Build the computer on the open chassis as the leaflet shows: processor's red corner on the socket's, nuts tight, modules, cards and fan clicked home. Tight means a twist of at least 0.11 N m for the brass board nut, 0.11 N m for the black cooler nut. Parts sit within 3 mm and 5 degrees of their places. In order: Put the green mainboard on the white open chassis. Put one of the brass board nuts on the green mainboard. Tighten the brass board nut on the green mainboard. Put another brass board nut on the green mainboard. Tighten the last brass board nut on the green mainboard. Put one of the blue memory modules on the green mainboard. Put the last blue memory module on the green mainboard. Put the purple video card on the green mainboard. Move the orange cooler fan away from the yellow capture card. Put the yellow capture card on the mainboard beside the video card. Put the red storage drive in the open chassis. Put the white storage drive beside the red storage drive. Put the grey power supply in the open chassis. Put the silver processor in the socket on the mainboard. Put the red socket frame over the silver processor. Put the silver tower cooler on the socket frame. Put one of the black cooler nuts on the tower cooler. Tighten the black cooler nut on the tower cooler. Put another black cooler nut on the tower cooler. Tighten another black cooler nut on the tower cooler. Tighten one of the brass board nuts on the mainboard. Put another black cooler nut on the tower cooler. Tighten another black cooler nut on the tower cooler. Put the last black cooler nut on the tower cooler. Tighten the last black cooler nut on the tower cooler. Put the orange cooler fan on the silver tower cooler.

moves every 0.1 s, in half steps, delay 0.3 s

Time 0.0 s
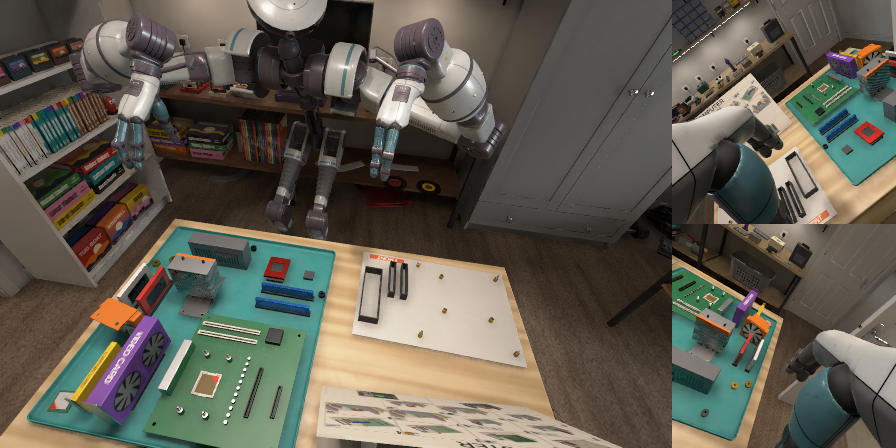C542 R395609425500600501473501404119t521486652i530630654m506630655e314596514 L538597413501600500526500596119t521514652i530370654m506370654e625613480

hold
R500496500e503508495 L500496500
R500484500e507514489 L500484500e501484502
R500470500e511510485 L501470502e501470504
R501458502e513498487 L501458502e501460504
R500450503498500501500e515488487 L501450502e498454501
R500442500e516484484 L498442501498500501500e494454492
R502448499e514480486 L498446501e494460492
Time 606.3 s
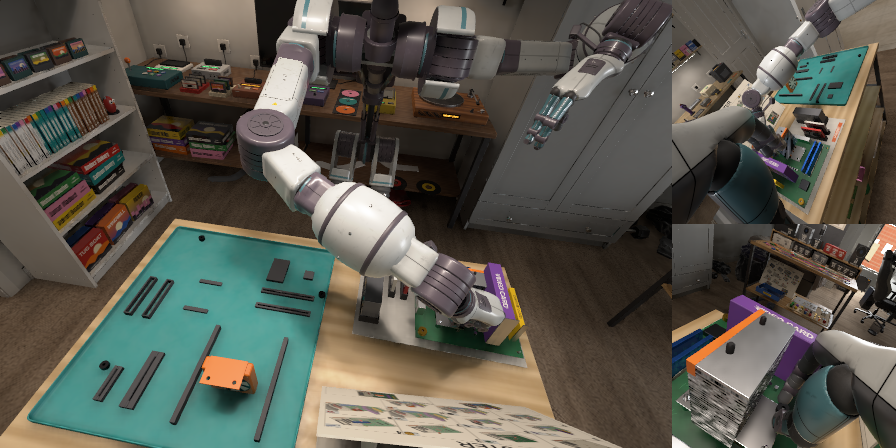C542 R586661343502598520600499494000t521546653i524577655m509556579e471586396 L634579423500600500575500567119t521512652i534373655m509371655e705564531

hold
hold
R499502498500508500500
R497502500500516500500
R497502500500518500500
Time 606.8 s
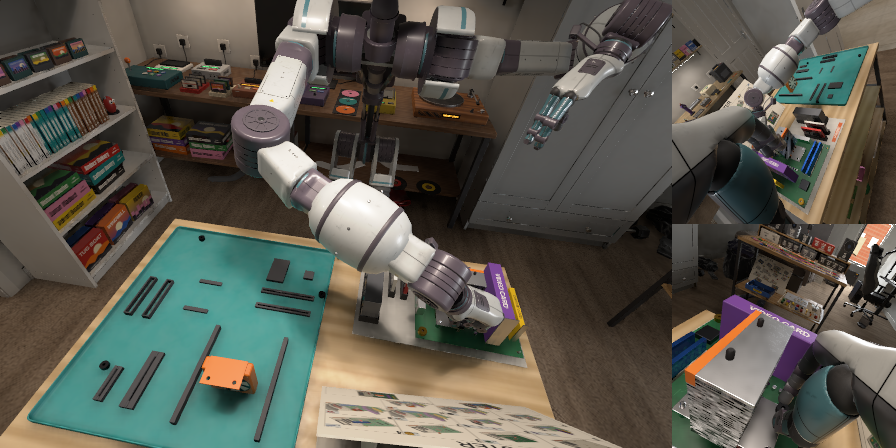C542 R586661343503598519599499488000t521546653i524576655m509556579e469584396 L634579423500600500575500567119t521512652i534373655m509371655e705564531

R497502500500516500500
R497502500500510500500
hold
R499502498500502500500
hold
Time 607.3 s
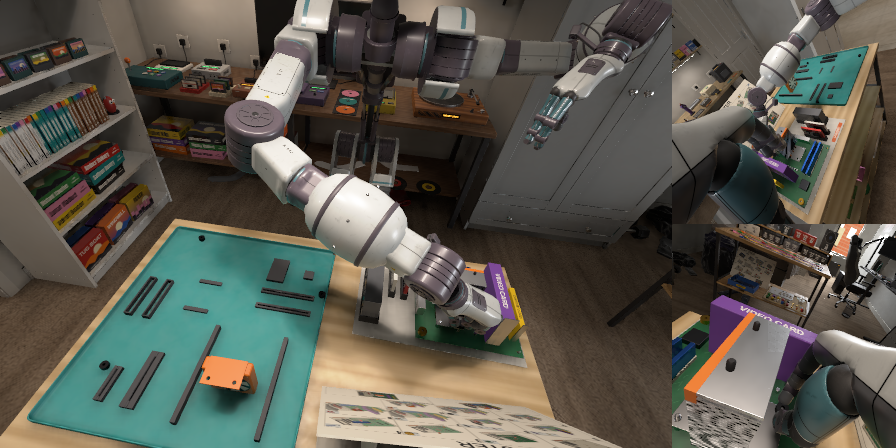C542 R586662343506598519597499476000t521546652i524576655m509556579e465582396 L634579423500600500575500567119t521512652i534373655m509371655e705564531

hold
R497502500500508500500t505517494i503482494
R497502500500514500500
R497502500500518500500e489472499
R498502501500518500500
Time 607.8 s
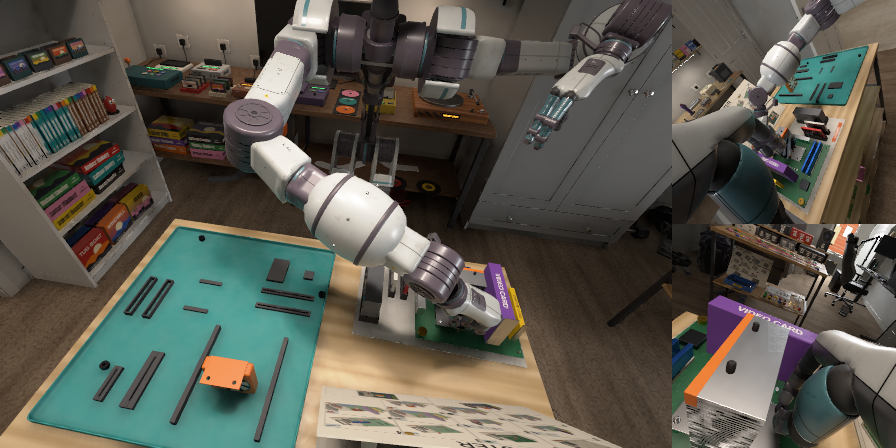C542 R586662342506598519596499474000t521546652i524576655m509556579e465581396 L635579423500600500575500567119t521512652i534373655m509371655e705564531

hold
R497502500500504500500
Rt507517494
hold
hold
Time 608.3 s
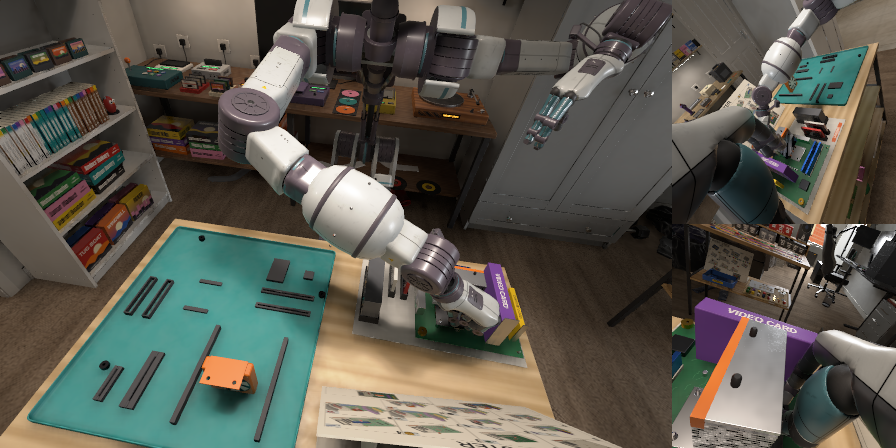C542 R585662343508598518593499462000t520547652i524576655m509556579e463576396 L635579423500600500575500567119t521512652i534373655m509371655e705564531

R498502501500508500500
R498502501500516500500
R498502501500518500500
R498502501500516500500
R497502500500510500500t509517494
hold
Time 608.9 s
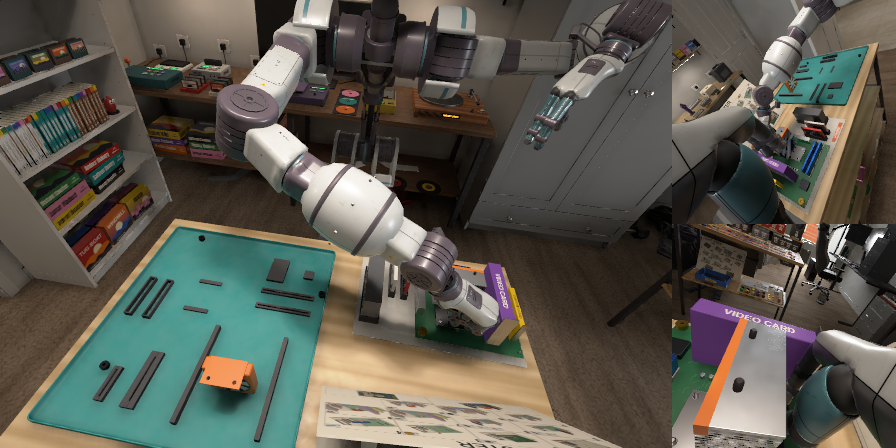C542 R585662343509598517590499457000t520547652i524576655m509556579e462574396 L634579423500600500575500567119t521512652i534373655m509371655e705564531

hold
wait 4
Rt510517494
R500500500500500500500
hold
hold
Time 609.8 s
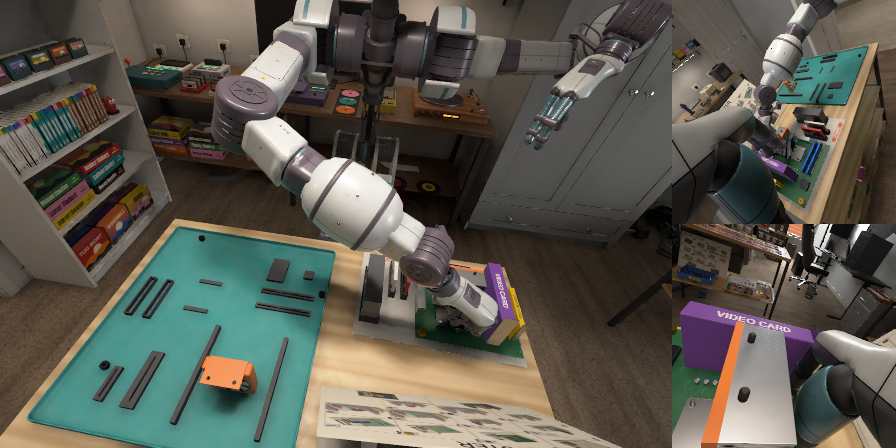C542 R585662343510598516587499450000t519547652i524576655m509556579e461570395 L635579423500600500575500567119t521512652i534373655m509371655e705564531

hold
R500500500500500500500
Rt511518493i502482494
hold
hold
hold
